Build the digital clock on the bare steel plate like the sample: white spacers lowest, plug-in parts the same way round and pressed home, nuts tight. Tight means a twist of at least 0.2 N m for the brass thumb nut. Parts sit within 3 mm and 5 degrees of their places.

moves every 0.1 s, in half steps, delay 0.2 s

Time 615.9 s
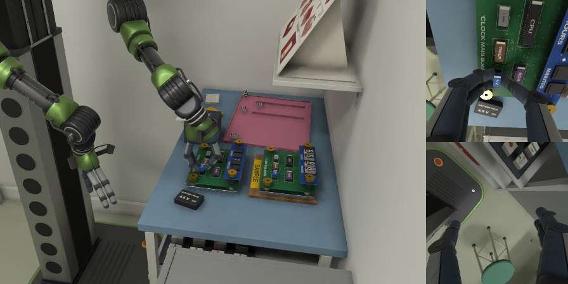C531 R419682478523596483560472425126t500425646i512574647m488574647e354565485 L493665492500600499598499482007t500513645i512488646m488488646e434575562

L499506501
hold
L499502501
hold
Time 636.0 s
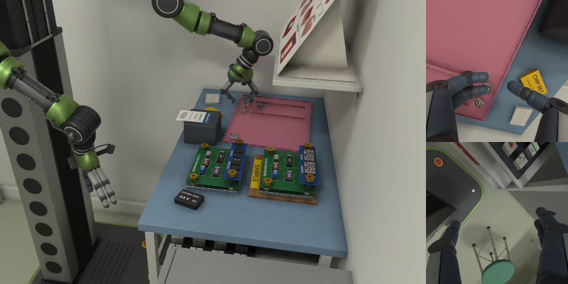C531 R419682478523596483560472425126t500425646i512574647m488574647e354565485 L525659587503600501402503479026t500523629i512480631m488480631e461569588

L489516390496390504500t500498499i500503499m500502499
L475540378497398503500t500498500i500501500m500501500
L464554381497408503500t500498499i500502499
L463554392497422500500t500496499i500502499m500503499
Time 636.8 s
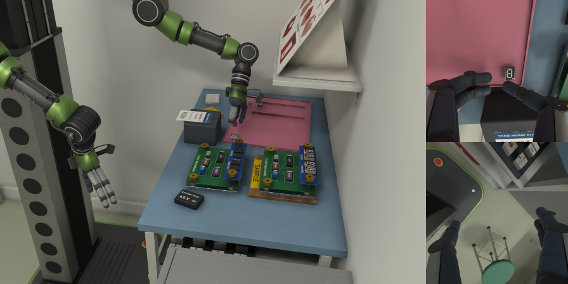C531 R419682478523596483560472425126t500425646i512574647m488574647e354565485 L520668554499600501473501404017t500518629i512483630m488484630e447575582

hold
hold
hold
hold
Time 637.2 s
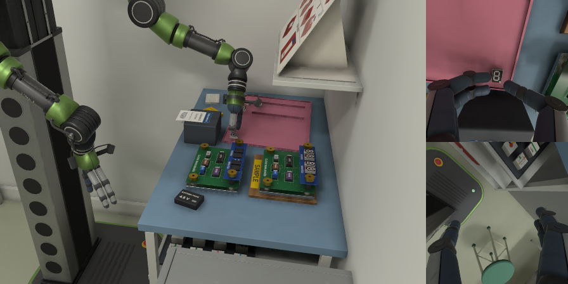C531 R419682478523596483560472425126t500425646i512574647m488574647e354565485 L519669551500600500481500402019t500519630i512483631m488482630e446575581

hold
L499500501
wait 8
L499514501501498501500
L499528501
L500528500
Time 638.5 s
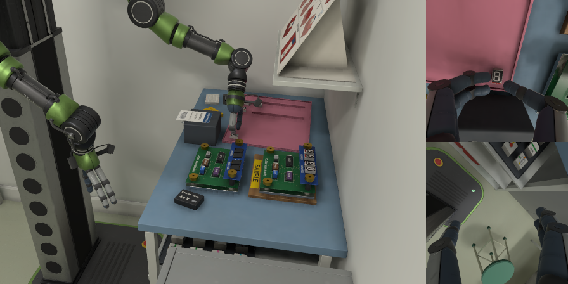C531 R419682478523596483560472425126t500425646i512574647m488574647e354565485 L519670551500600500481500402019t500519630i512483631m488482630e446575581

hold
hold
hold
hold
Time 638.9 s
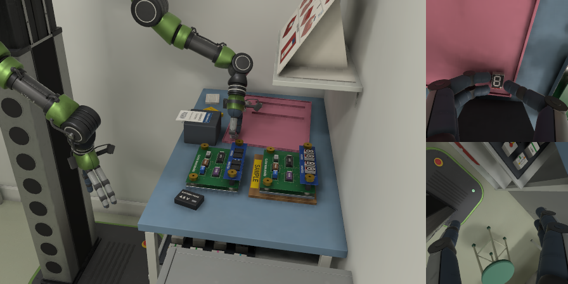C531 R419682478523596483560472425126t500425646i512574647m488574647e354565485 L519674551499600500482500402019t500519630i512483631m488482630e449574581

Lt500495500i500505500m500505500
hold
Lt500495500i500505500m500505500
Lt500497500i500505500m500505500
Lt500498498i500502499m500501499
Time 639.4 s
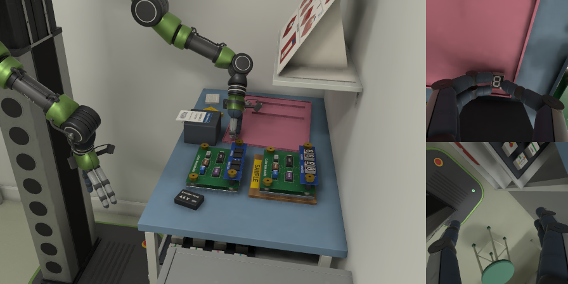C531 R419682478523596483560472425126t500425646i512574647m488574647e354565485 L519673551500600500482500402011t500515630i512486631m488486631e449574581

Lt500497497i500502498m500502498
Lt500496497i500502498
Lt500494498i500505498m500504499
Lt500494498m500505498
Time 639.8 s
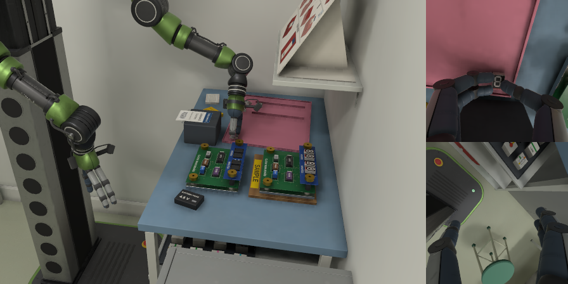C531 R419682478523596483560472425126t500425646i512574647m488574647e354565485 L519674551499600500482500402009t500514629i512487631m488487630e449574581

Lt500493497i500506497
Lm500506497
hold
L497496500t500492496i500507497
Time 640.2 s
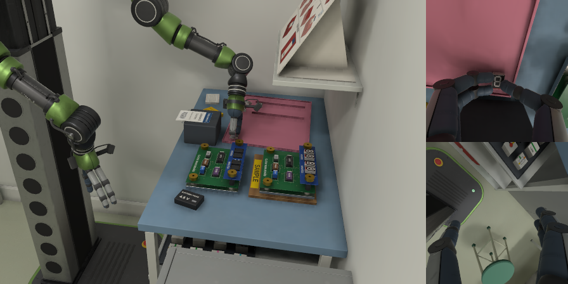C531 R419682478523596483560472425126t500425646i512574647m488574647e354565485 L519673551500600500482500402009t500513629i512487631m488487631e449574581

L499478496
L497454486
L497432458
L496420425
L495420398
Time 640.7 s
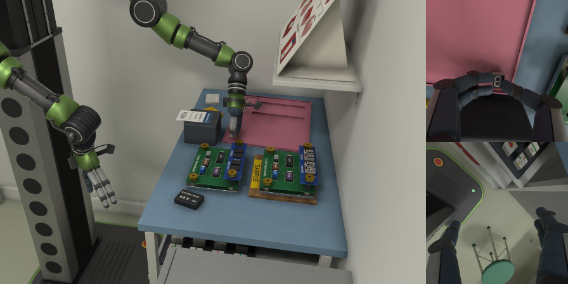C531 R419682478523596483560472425126t500425646i512574647m488574647e354565485 L519668549500600500482500402009t500513630i512487631m488487631e445575581

L495430381499500499500
L495450373
L495468367
L496488363500498500500
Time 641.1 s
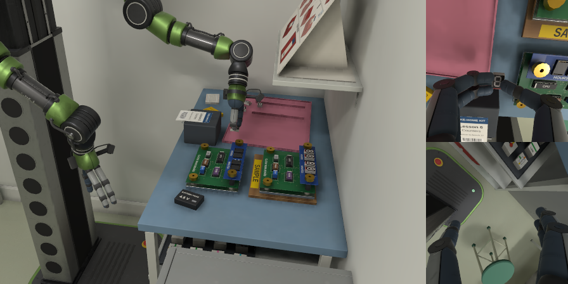C531 R419682478523596483560472425126t500425646i512574647m488574647e354565485 L518657533500600500482500402009t500513630i512487631m488487631e444575577

L495506364
L493516374
L495520390
L496518414
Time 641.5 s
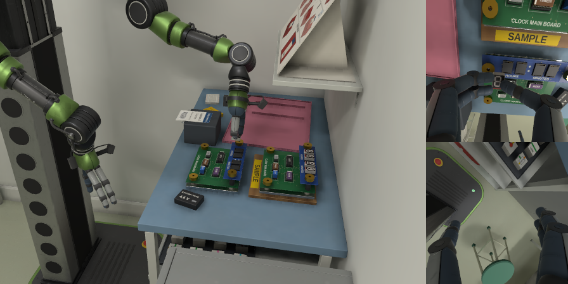C531 R419682478523596483560472425126t500425646i512574647m488574647e354565485 L518655508500600501483501401009t500513630i512487631m488487631e451571567

L497514438
L497508466
hold
L497500497
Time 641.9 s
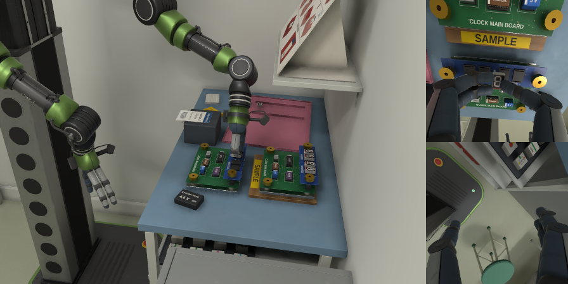C531 R419682478523596483560472425126t500425646i512574647m488574647e354565485 L517658496500600501483501401009t500513630i512487631m488487631e457567558

hold
hold
hold
hold
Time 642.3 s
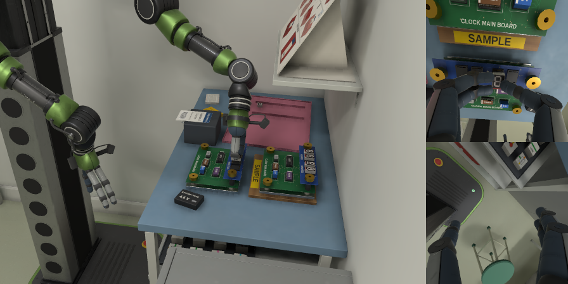C531 R419682478523596483560472425126t500425646i512574647m488574647e354565485 L517659494500600501483501401009t500513630i512487631m488487631e457566558

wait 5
L500502503
L501504504499500499500
L501506504
L500506503
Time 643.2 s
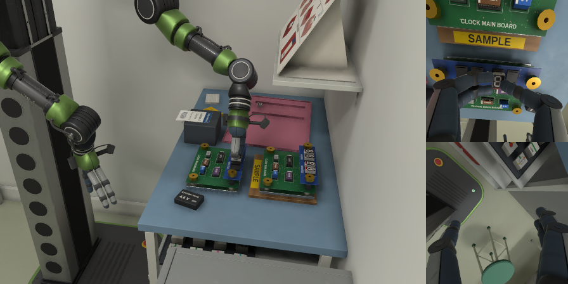C531 R419682478523596483560472425126t500425646i512574647m488574647e354565485 L517659495500600500483500401009t500513630i512487631m488487631e457566558

L499506501
L499506501
L499506501
L499506501
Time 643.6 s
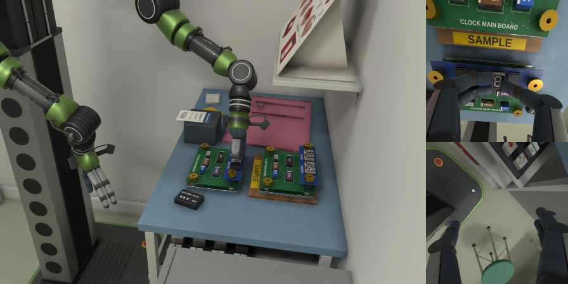C531 R419682478523596483560472425126t500425646i512574647m488574647e354565485 L518660495500600500483500401009t500513630i512487631m488487631e458566558

hold
hold
L499504501
hold
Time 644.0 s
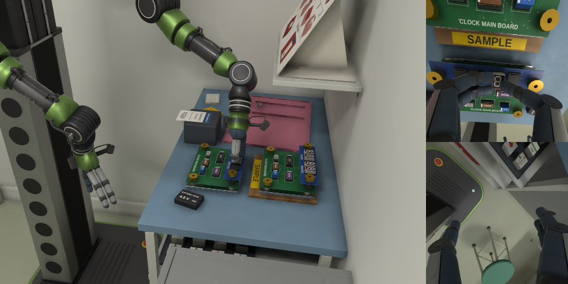C531 R419682478524596483560472425126t500425646i512574647m488574647e354565485 L518661495501600500483500401009t500513629i512487631m488487631e458566557

hold
hold
L499500501
hold
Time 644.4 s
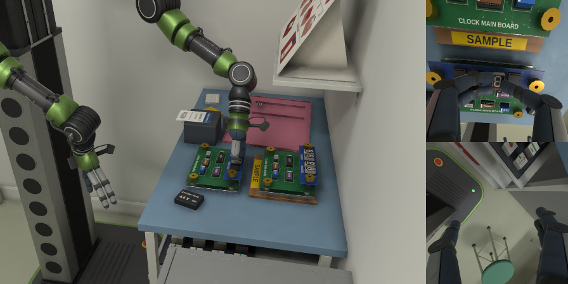C531 R419682478523596483560472425126t500425646i512574647m488574647e354565485 L518661495501600500483500401009t500513630i512487631m488487631e458566557

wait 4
L499496501t500491495i500508496
L499490501
hold
L501492501500500503500
hold
L500498500
